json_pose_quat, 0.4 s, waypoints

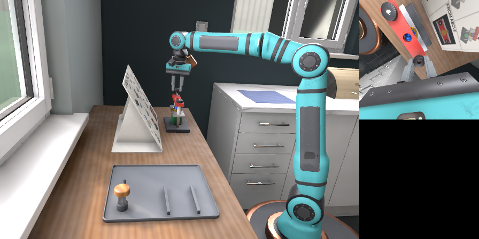R 580 -417 175, 0 0 -100, 95 -32 0, 26. Camera 784 800 473, -17 -92 -35, -98 16 8
{"arm": {"position": [0.580, -0.417, 0.175], "rotation": [0.002, 0.812, 0.584, -0.001], "gripper": 0.026}}

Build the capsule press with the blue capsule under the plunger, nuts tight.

{"arm": {"position": [0.580, -0.418, 0.166], "gripper": 0.000}}
